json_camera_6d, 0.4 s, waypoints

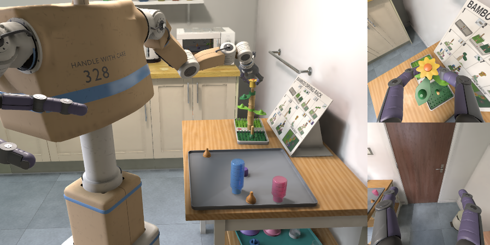R -156 9 392, 96 28 3, -8 38 -92, 126, tips 0 -74 146, 0 74 147. L 340 -198 1604, 35 46 82, 86 19 -47, 23, tips 0 19 146, 0 -21 146. Base. Camera 713, -2 -92 -38
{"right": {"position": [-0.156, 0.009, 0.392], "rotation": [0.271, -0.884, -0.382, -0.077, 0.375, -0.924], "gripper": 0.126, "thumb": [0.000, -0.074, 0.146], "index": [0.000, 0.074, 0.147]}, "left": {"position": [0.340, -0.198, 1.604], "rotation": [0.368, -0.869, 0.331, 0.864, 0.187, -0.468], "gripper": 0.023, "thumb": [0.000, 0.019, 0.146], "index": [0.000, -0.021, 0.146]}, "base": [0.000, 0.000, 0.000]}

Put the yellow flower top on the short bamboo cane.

{"right": {"position": [-0.156, 0.009, 0.391], "rotation": [0.271, -0.884, -0.381, -0.077, 0.375, -0.924], "gripper": 0.126, "thumb": [0.000, -0.074, 0.146], "index": [0.000, 0.074, 0.147]}, "left": {"position": [0.341, -0.196, 1.604], "rotation": [0.199, -0.893, 0.404, 0.961, 0.098, -0.257], "gripper": 0.008, "thumb": [0.000, -0.003, 0.135], "index": [0.000, 0.013, 0.130]}, "base": [0.000, 0.000, 0.000]}
